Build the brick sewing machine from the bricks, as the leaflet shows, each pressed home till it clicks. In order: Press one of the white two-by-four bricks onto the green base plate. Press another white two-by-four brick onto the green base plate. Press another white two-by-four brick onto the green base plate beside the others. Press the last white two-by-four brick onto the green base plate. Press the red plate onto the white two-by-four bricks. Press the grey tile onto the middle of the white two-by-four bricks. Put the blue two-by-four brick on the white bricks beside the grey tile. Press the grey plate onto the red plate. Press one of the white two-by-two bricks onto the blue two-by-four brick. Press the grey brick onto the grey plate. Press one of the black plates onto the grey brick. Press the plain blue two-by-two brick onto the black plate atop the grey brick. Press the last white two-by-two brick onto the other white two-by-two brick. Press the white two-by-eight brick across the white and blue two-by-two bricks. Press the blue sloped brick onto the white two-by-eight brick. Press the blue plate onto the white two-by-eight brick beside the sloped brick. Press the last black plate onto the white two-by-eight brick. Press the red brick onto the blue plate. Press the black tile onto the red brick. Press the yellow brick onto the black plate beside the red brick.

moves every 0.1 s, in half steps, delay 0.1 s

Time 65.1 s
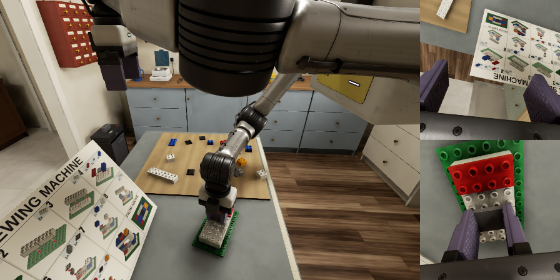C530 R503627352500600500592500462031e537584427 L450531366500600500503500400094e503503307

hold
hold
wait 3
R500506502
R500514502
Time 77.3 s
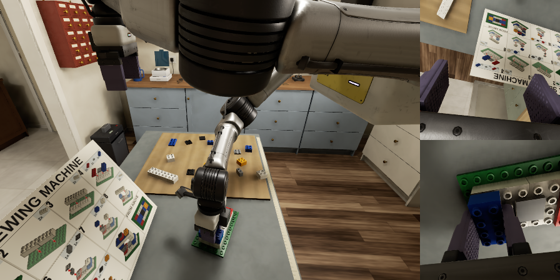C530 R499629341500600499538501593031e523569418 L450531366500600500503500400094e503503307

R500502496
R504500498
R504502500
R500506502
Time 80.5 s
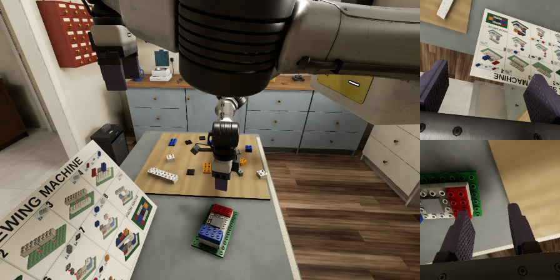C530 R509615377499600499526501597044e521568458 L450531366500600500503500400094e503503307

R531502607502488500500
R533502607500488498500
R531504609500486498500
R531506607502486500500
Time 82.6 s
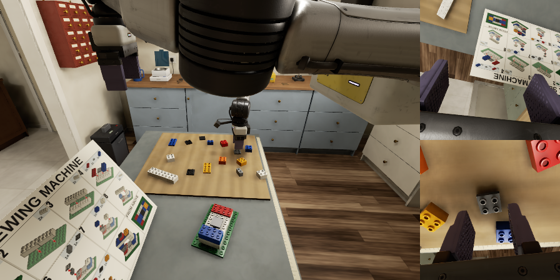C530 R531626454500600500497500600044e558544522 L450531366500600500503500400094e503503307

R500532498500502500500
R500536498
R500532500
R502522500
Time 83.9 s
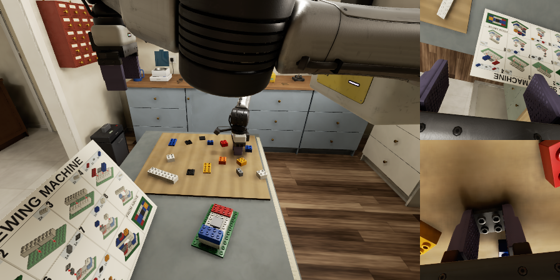C530 R530636453500600500498500600031e557549520 L450531366500600500503500400094e503503307

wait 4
R500486496
R497470490500502500500
R492456471500504500500
R486452449500506500500
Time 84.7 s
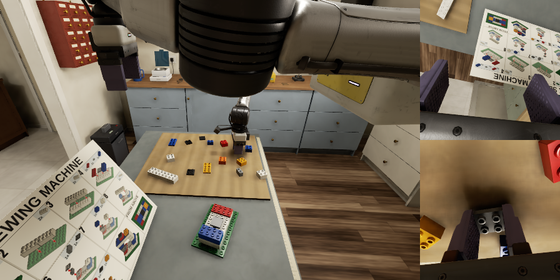C530 R530633452500600500498500600031e557548520 L450531366500600500503500400094e503503307

R481456424500510500500
R477464408500514500500
R474474398500514500500
R473482396500514500500
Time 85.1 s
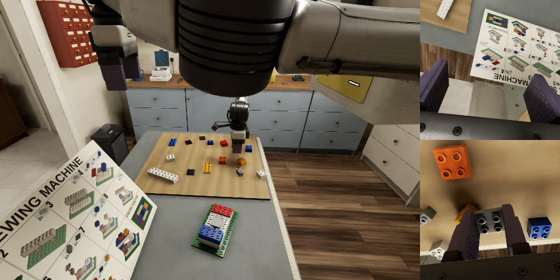C530 R527624441500600500504500600031e549553513 L450531366500600500503500400094e503503307

R471486397500514500500e435540417
R473490396500514500500
R473494396500514500500
R473498394500514500500
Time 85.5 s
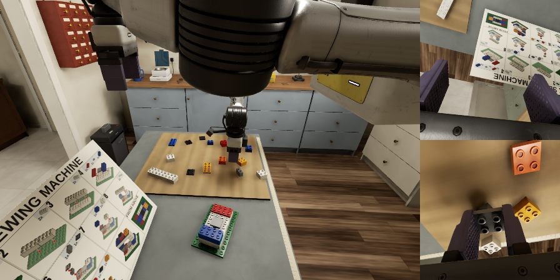C530 R521620416500600500516500599031e536562496 L450531366500600500503500400094e503503307

R473502394500514500500
R473504396500514500500
R473504396498514500500
R473508396498514502500
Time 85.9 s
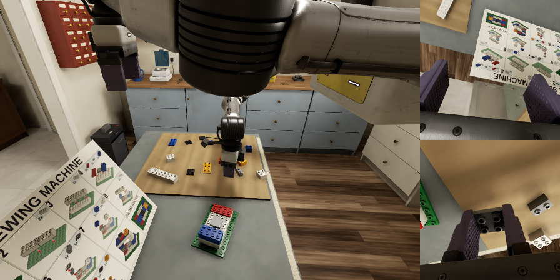C530 R515621394500600500526499597031e527569475 L450531366500600500503500400094e503503307

R474512400500514502500
R475514408500512500500
R478514422498508500500
R485516439
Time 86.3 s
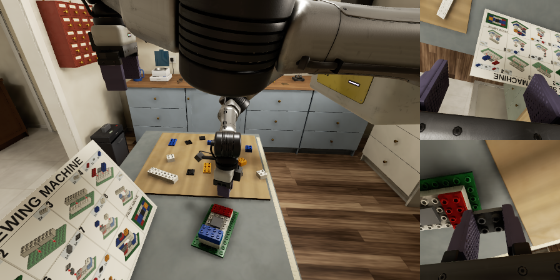C530 R510623373500600500535500594031e523572453 L450531366500600500503500400094e503503307

R489518459500502502500
R493518477
R497512490500500500500
R500504498
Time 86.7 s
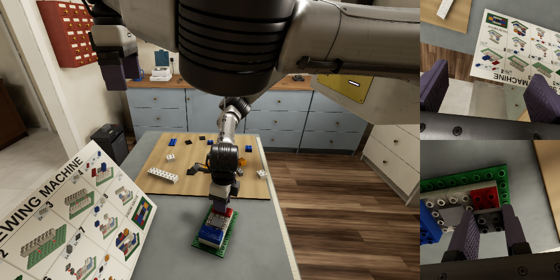C530 R507626363500600500537500593031e523573443 L450531366500600500503500400094e503503307

hold
hold
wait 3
R500506500
R500514500
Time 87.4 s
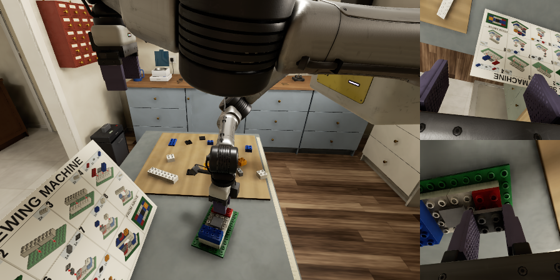C530 R507627363500600500537500593031e523573443 L450531366500600500503500400094e503503307

R500514498
hold
R502502500
R504502500
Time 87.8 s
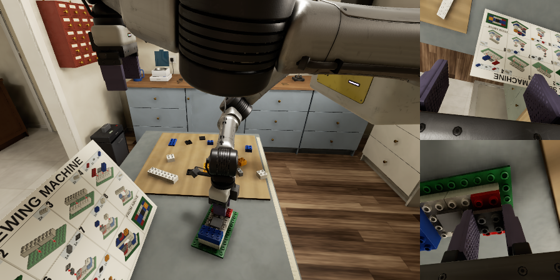C530 R507629362500600500537500593031e524574442 L450531366500600500503500400094e503503307

R502502502
R500502504
R496502502
R496502498
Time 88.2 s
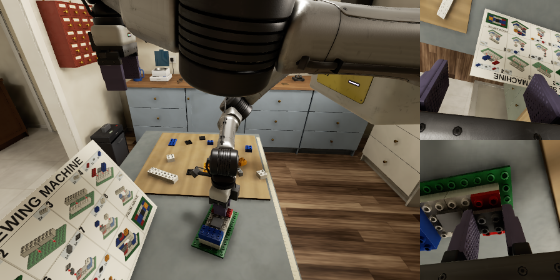C530 R508629362500600500537500593031e524574442 L450531366500600500503500400094e503503307

R500500496
R504500498
R504502500
R500506502
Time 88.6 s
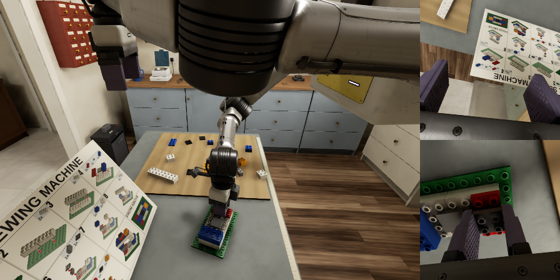C530 R508629362500600500537500593031e524574442 L450531366500600500503500400094e503503307

R498510502
R498514502
R498514502
hold
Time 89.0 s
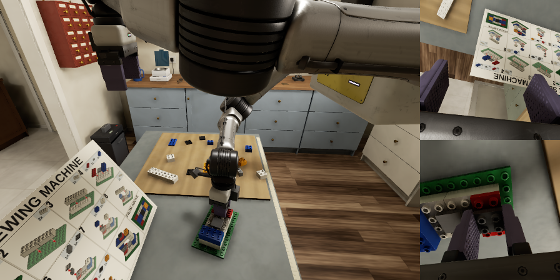C530 R508630362500600500537500593031e524574442 L450531366500600500503500400094e503503307

hold
R500506502
R500502500500500500510
R500500500500500500509
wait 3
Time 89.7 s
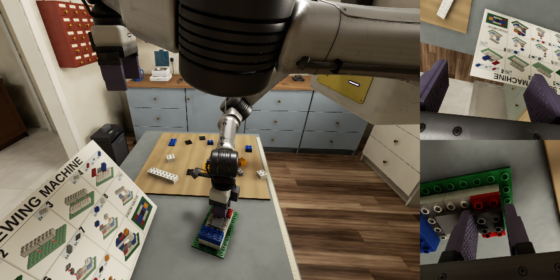C530 R508630362500600500537500593039e524574442 L450531366500600500503500400094e503503307

hold
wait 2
R500484500
R505468505500502500504
R519460522500510500500
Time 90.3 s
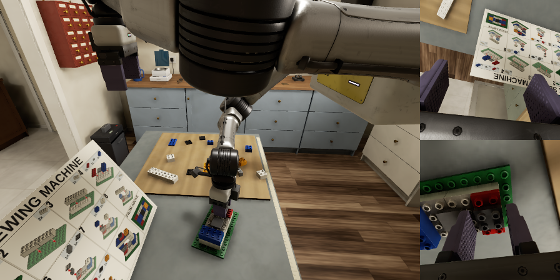C530 R508628362500600500537500593040e524574442 L450531366500600500503500400094e503503307

R535460540500520500500
R549468554500530500500
R556478564500536500500
R563490569500538500500
